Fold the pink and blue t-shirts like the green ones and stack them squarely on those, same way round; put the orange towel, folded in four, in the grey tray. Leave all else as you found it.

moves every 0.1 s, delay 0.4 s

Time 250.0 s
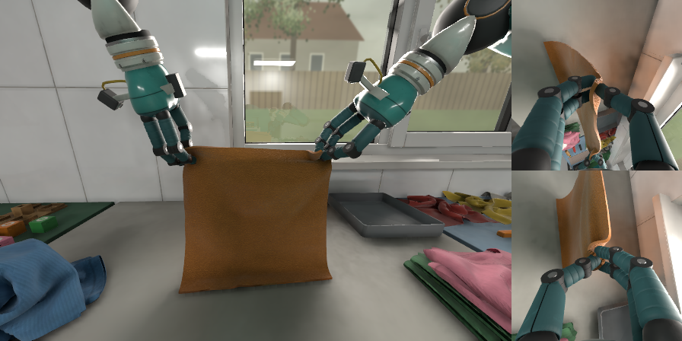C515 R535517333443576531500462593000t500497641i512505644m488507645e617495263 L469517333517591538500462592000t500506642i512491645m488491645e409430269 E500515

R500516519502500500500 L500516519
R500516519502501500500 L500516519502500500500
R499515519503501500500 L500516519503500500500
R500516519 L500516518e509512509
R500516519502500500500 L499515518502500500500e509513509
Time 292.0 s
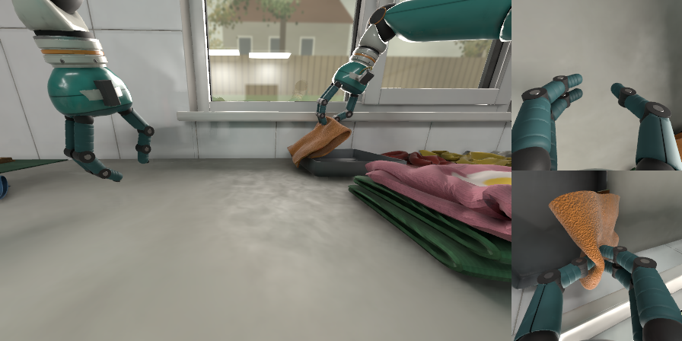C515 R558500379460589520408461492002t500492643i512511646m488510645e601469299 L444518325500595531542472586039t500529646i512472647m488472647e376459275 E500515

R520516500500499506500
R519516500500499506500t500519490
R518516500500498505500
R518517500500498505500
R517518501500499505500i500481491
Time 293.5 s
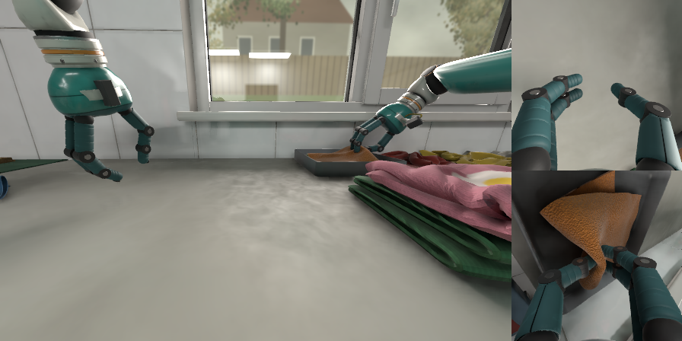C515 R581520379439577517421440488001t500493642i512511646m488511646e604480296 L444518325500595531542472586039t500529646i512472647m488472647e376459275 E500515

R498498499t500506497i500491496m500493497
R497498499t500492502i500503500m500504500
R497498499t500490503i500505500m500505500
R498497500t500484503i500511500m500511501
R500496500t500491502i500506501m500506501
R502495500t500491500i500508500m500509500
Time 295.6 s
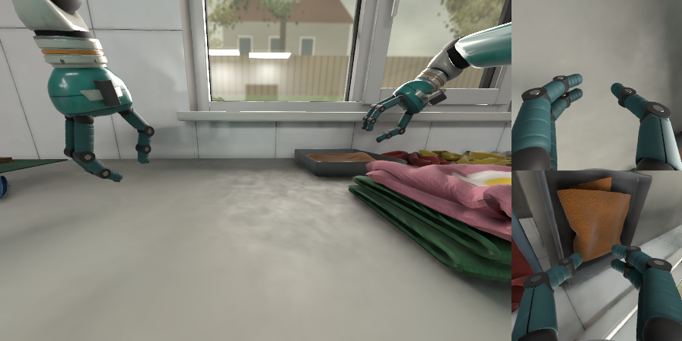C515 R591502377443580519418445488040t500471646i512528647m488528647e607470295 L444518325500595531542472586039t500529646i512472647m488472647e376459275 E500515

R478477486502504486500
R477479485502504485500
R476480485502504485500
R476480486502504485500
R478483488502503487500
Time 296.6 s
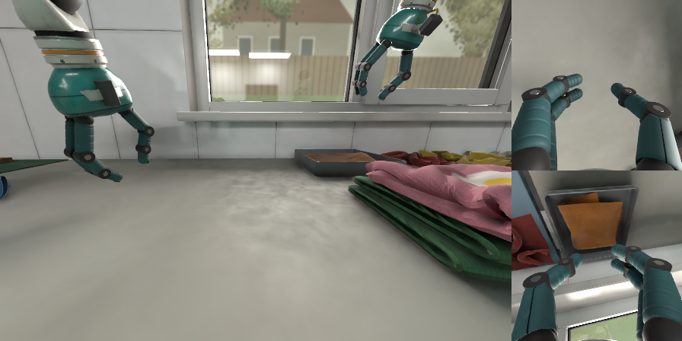C515 R573479364489594531401489497040t500471646i512528647m488528647e614457288 L444518325500595531542472586039t500529646i512472647m488472647e377459275 E500515

R500500500500500500500
R500500500
R500500500
R499502501e500496499
R498505502499500499500i500499500e499498500
R496508503498500498500
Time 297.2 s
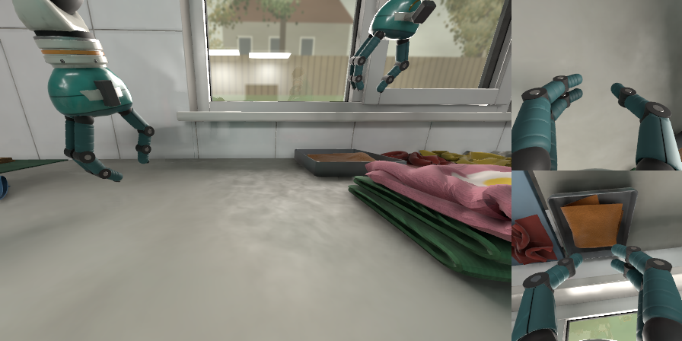C515 R571478363492595531400492498040t500471646i512528647m488528647e612456289 L444518325500595531542472586039t500529646i512472647m488472647e376459275 E500515

R494512506497501497500t500501500m500499500
R493518508496501496500
R492520509496501496500i500499500
R491522509496501495500m500499500
R490523510496501495500t500502500
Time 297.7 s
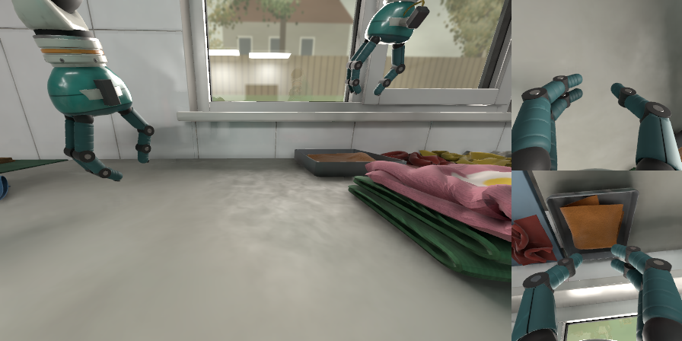C515 R570482365495596527400496499039t500472646i512527647m488527647e610456291 L444518325500595531542472586039t500529646i512472647m488472647e376459275 E500515

R490523510496501495500t500501500i500499500m500499500
R490523510496501495500t500502500
R490522510496501495500t500501500i500498500m500498500
R490522510495501495500i500499500m500499500
R491522510495501495500i500498500m500498500
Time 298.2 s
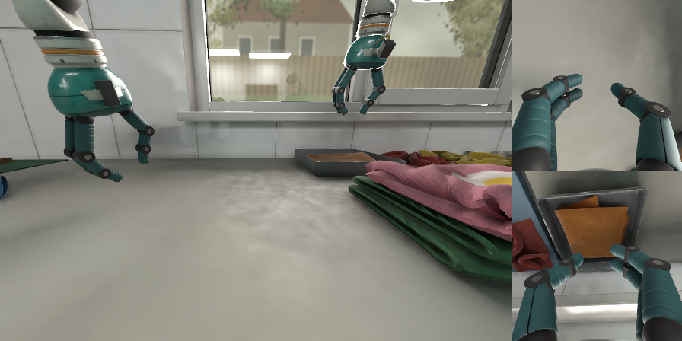C515 R565495370505598519400504501036t500473646i512526647m488526647e601459298 L444518325500595531542472586039t500529646i512472647m488472647e377459275 E500515

R490523510496500495500t500501500i500499500m500499500
R490523510496501495500t500505498i500497499m500497499
R490524510496501495500t500501500i500499500m500499500
R492524509496501496500i500499500m500499500
R494525507497500497500
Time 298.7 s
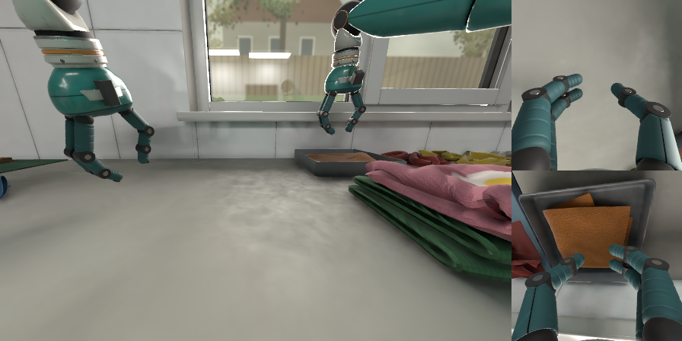C515 R560507375514598510401514501033t500475646i512524647m488524647e589463305 L444518325500595531542472586039t500529646i512472647m488472647e376459275 E500515

R497525504
R499525502
R500521502
R500517501
R500511501
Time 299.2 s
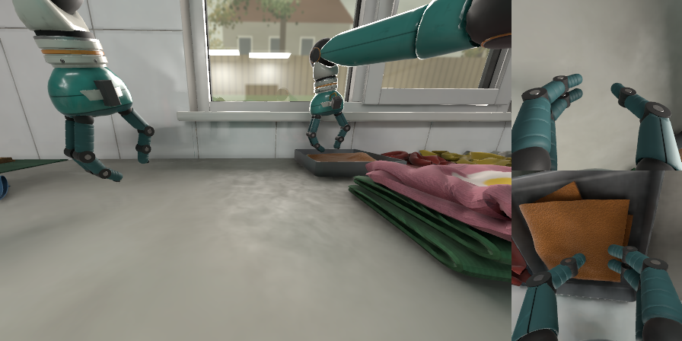C515 R557520379519598505402519501031t500475646i512523647m488523646e576468308 L444518325500595531542472586039t500529646i512472647m488472647e377459275 E500515

R500507500
R500505500t500501500
hold
R501505500t500506498i500498500m500498500
R502504500t500511497i500494499m500493499
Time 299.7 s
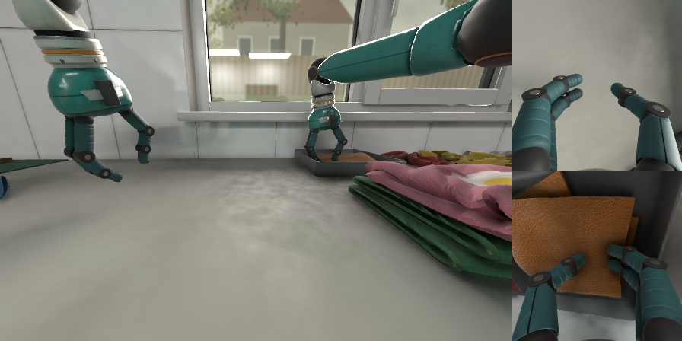C515 R557526379519598505402519501030t500475646i512522646m488522646e576472309 L444518325500595531542472586039t500529646i512472647m488472647e377459276 E500515

R503504500t500518493i500488496m500488496
R503504500t500522490i500484494m500483494
R502503500t500519492i500485495m500485495
R502501500
R503501500t500515494i500487496m500487496
Ri500486495m500487495
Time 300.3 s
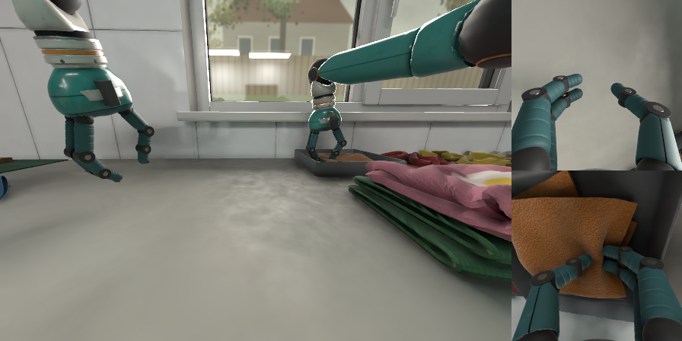C515 R557527379519598505402519501007t500489641i512513643m488513643e577473308 L444518325500595531542472586039t500529646i512472647m488472647e376459275 E500515

R504501500t500516492m500486495
R505501500t500517491i500485494m500486494
Rm500486494
Rm500486494
R502502500
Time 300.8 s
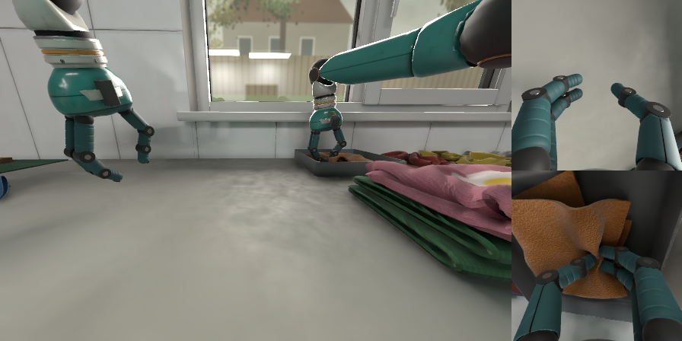C515 R558526379519598505402519501003t500491642i512511644m488511644e577473308 L444518325500595531542472586039t500529646i512472647m488472647e377459275 E500515

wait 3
R502500500
R502498499e503495500
R502494499500500501500
R502491500501500502500m500486494
R501487500t500517491i500486494
R501486500501500502500i500486494
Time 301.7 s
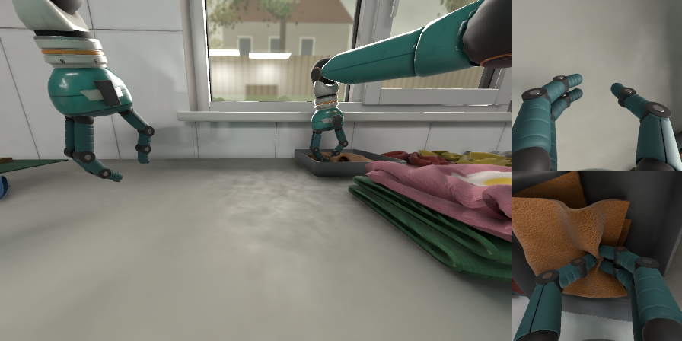C515 R559526379519598505402519501002t500491642i512510644m488510644e578471308 L444518325500595531542472586039t500529646i512472647m488472647e376458275 E500515

R501485499501500502500t500518491m500486494
R501485499501500502500i500486494
R501485500501500502500
R502486500501500502500t500518490i500485494m500485494
R502486499501500502500
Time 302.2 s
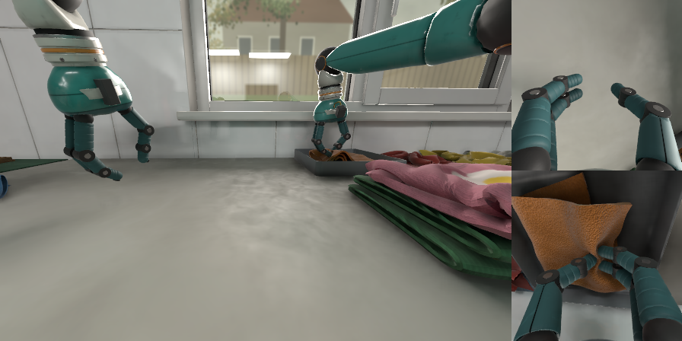C515 R560519379516598507401516502001t500491642i512510644m488509644e581468307 L444517325500595531542472586039t500529646i512472647m488472647e376458275 E500515

R501486499501500502500
R501486500501500502500t500519490i500485493m500485493
R501488500501500501500
R501493499
R501496500i500484493m500484493
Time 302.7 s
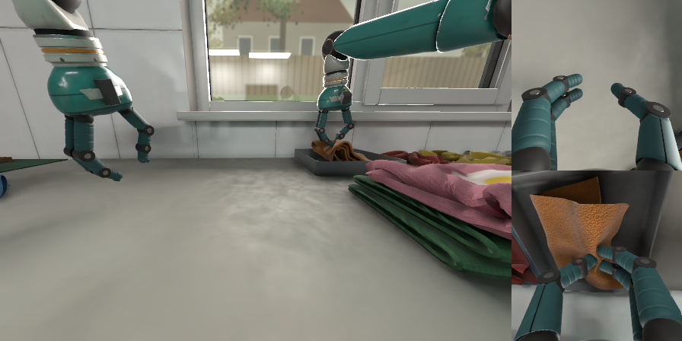C515 R561511379512599509401512502000t500492642i512509645m488509645e584465306 L444517325500595531542472586039t500529646i512472647m488472647e376458275 E500515

R500498500500500501500t500519489
hold
Rt500520489
hold
hold
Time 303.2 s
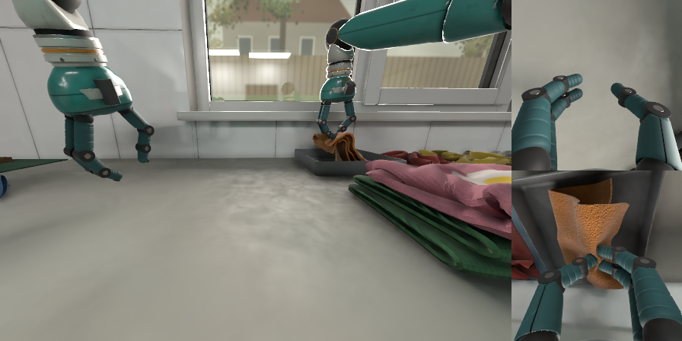C515 R561507379511599510401511502000t500492643i512509645m488509645e585463306 L444517325500595531542472586039t500529646i512472647m488472647e376458275 E500515

Ri500483492
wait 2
R501501500
R503503500
R506505501500500499500
R508507501499500499500
R510510501499500499500
R511512501499500499500
R512512501499500498500
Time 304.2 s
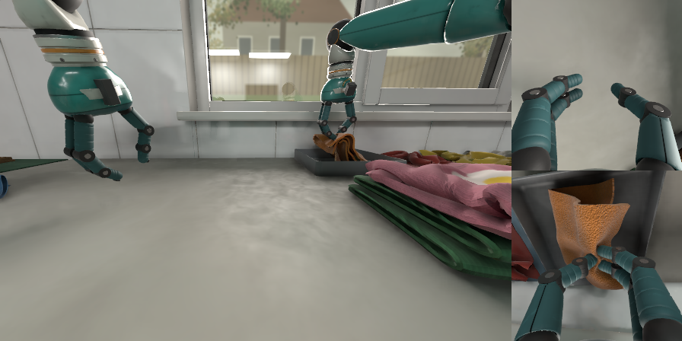C515 R563509379511599510401511502000t500492643i512509645m488509645e585464306 L444517325500595531542472586039t500529646i512472647m488472647e376458275 E500515

R511512500499500498500
R507514500499500499500
R503515501499500499500m500484492
R497515501498500499500
R492514501
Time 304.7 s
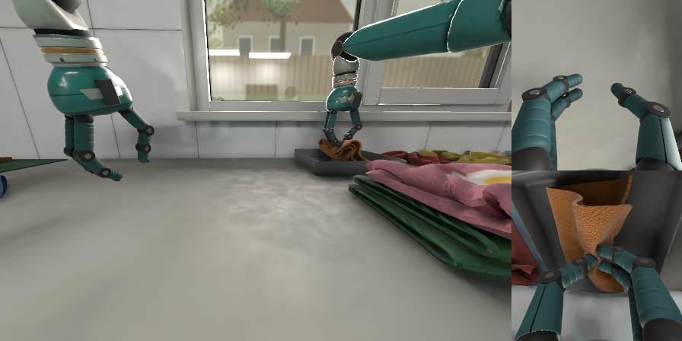C515 R568515379514599508401514502000t500492643i512509645m488509645e587467306 L444517325500595531542472586039t500529646i512472647m488472647e376458275 E500515

R489513501
R489512500
R488510500
R488509500
R491507500
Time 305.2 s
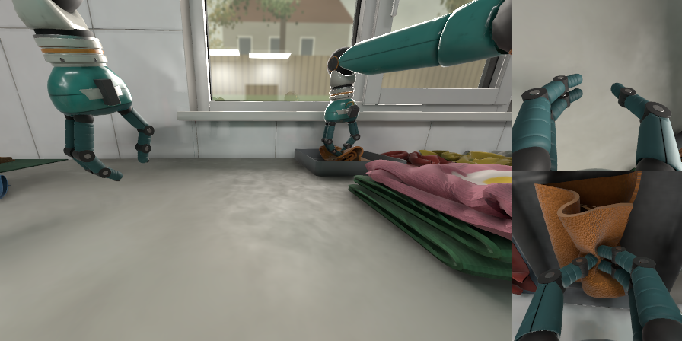C515 R565522379515599506401515501000t500492643i512509645m488508645e583470307 L444517325500595531542472586039t500529646i512472647m488472647e376458275 E500515

R494507500499500501500i500485493m500485493
R495507500t500513493i500490495m500490496
R495506500t500501499i500500499m500501500
R494506500t500489502i500510502m500510502
R495506500t500490503i500509502m500509502
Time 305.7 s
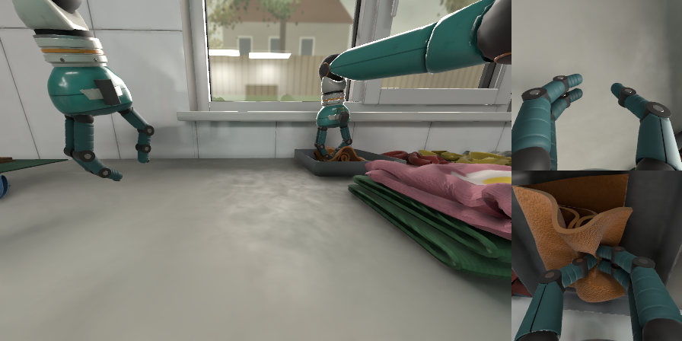C515 R561524380515599505401515502000t500492643i512508645m488508644e581472308 L444517325500595531542472586039t500529646i512472647m488472647e376458276 E500515

R495506500t500485503i500515502m500514502
R496506500m500507501
R497506500t500484502i500515501m500508500
R498506500t500486502m500503500
R499506500t500485502i500504500m500504500
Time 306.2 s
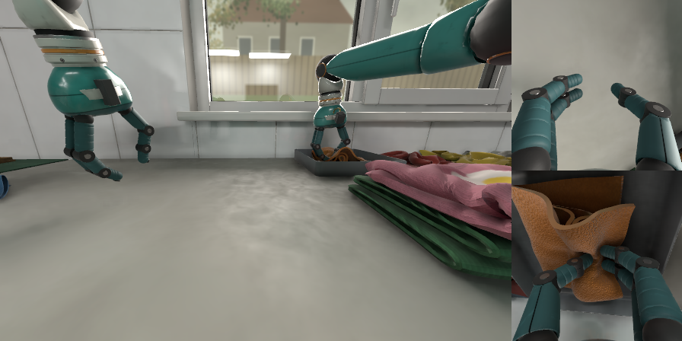C515 R559524380515599505401515501020t500482644i512518646m488519647e579472308 L444517325500595531542472586039t500529646i512472647m488472647e377458276 E500515

R500504500i500498500m500502500
R501499500500500503500t500494501i500499500m500499500e505496499
R501493500500500506500t500507499i500495499m500493499
R501488500500500508500t500519496i500489497m500487497
R499485500499499508500t500502500i500497500m500498500
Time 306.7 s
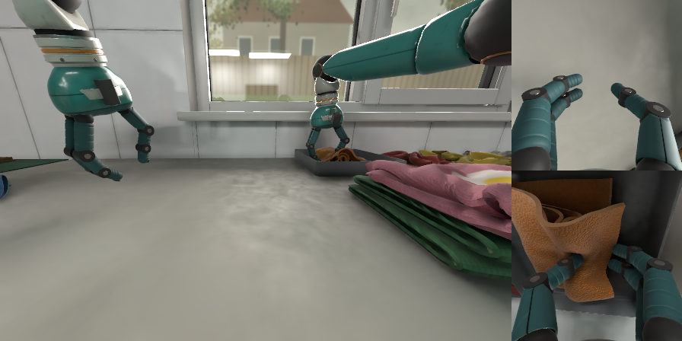C515 R557524380514599505401514501041t500469645i512528647m488525647e578472308 L444517325500595531542472586039t500529646i512472647m488472647e377458276 E500515

R498483500500499507500t500502501i500498501
R497485500500500505500t500500501i500499500m500499500
R499491500500500503500t500501501i500499501m500503501
Rt500502500i500497500m500497500
Rt500500501i500500501m500503501
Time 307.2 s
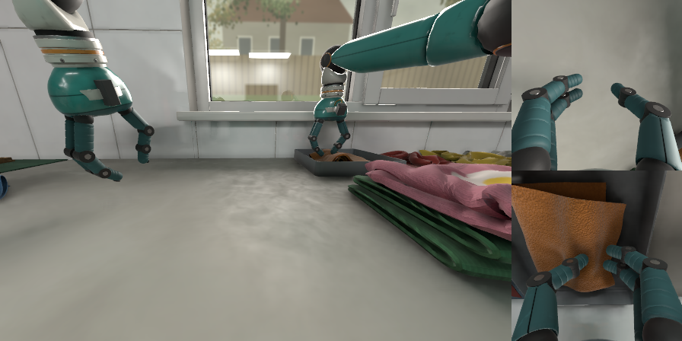C515 R557518379503600505400503501027t500476645i512522646m488518646e581469307 L444518325500595531542472586039t500529646i512472647m488472647e376458275 E500515

Rm500502500
Ri500501500
hold
R499500499500499500500
R499499498500497500500
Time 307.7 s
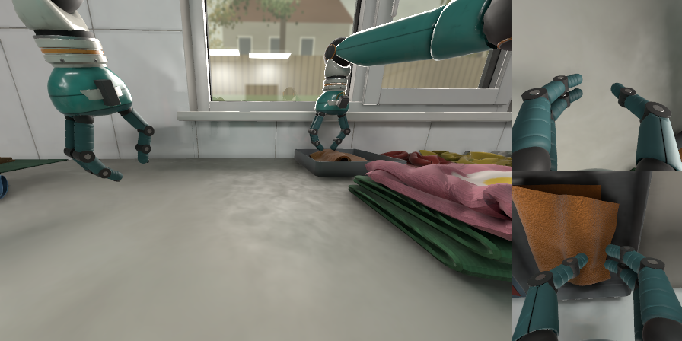C515 R556516379500600505400500500025t500478646i512521647m488520647e582468307 L444518325500595531542472586039t500529646i512472647m488472647e376458275 E500515

R498498496499494500500t500499500m500501500
R497498493499490500500
R496497490499486499500i500501500m500501500
R495497488499484499500
R494497488499483500500t500499500i500501500m500501500
R495497488499483500500
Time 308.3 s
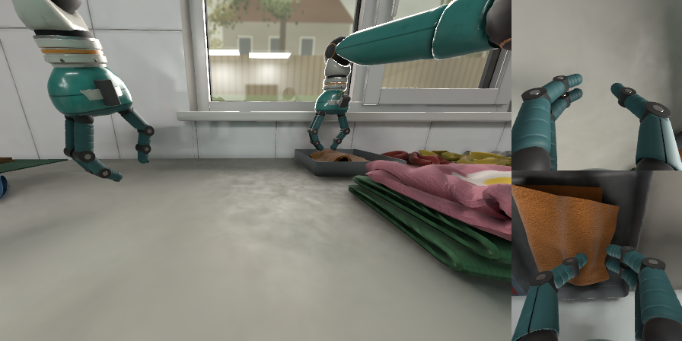C515 R555516378500600505400500494026t500478646i512521647m488521647e583468307 L444518325500595531542472586039t500529646i512472647m488472647e376458275 E500515

R495497487499483500500t500499500i500501500m500501500
R495497487499483499500
R495496488498483499500t500499500i500501500m500501500
R494496488498483500500
R495496488499484500500t500499500i500501500m500501500e506496498
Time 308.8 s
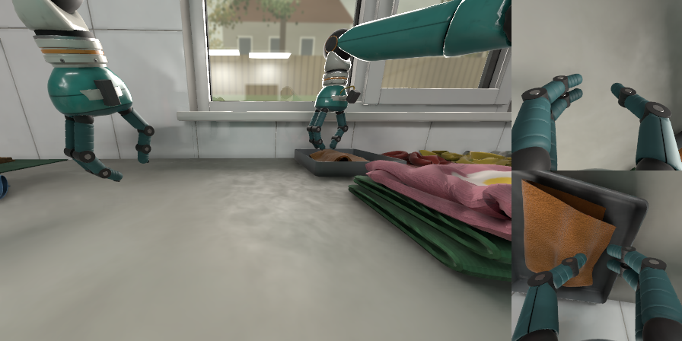C515 R553514372500600503407501464028t500477646i512522647m488522647e588468305 L444518325500595531542472586039t500529646i512472647m488472647e376458275 E500515

R496497490499486500500e505496498
R497498493499489500500
R497499495499492500500
hold
R500500499500499500500
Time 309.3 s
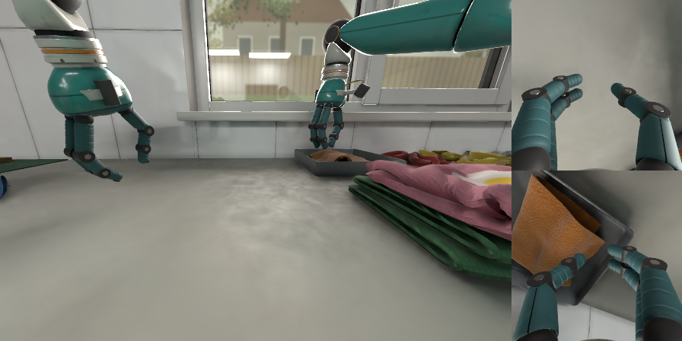C515 R550512365500600501424501435031t500475646i512523647m488523647e591467304 L444517325500595531542472586039t500529646i512472647m488472647e376458275 E500515

R500500499
hold
hold
R500500501500501500500
R501500502500502499500t500501500i500499500m500499500
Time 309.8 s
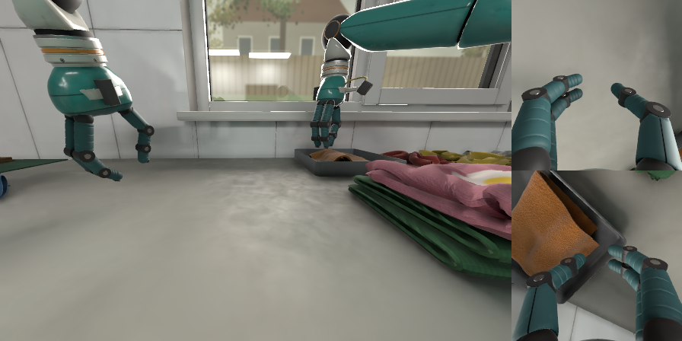C515 R549511363500600500429500430031t500475646i512523647m488524647e591467304 L444517325500595531542472586039t500529646i512472647m488472647e376458275 E500515

R502500503501505498500
R502501504502508498500t500502500
R503501506502511497500t500503499i500498499m500498499
R505501508502514496500t500507498i500495499m500495499
R505501510502515495500t500502500i500499500m500499500
